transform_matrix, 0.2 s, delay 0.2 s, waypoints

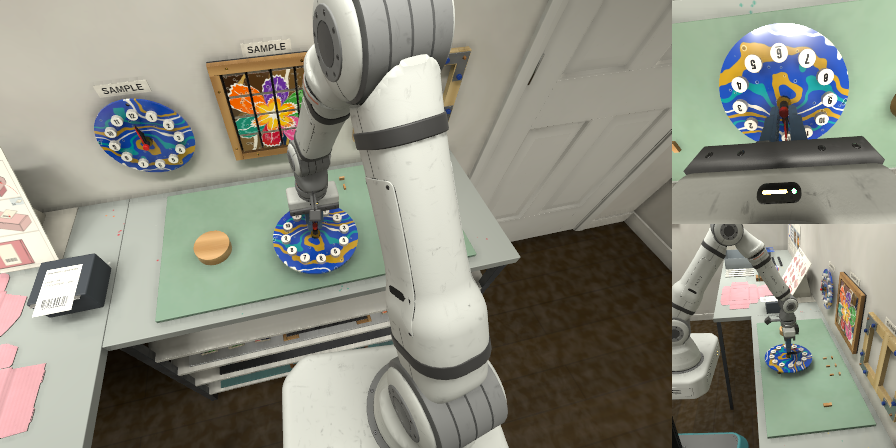R 488 136 93, 1 0 -100, -10 99 0, 13. Base. Head -7 53. Camera -3 141 748, 59 -7 -80, -12 -99 0
matrix: -0.995 -0.100 0.007 0.488 -0.100 0.995 0.002 0.136 -0.007 0.002 -1.000 0.093; gripper: 0.013
base: 0.000 0.000 0.000
head: -0.119 0.930

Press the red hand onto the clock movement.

matrix: -0.994 -0.111 -0.004 0.488 -0.111 0.994 0.001 0.136 0.004 0.001 -1.000 0.089; gripper: 0.000
head: -0.117 0.929
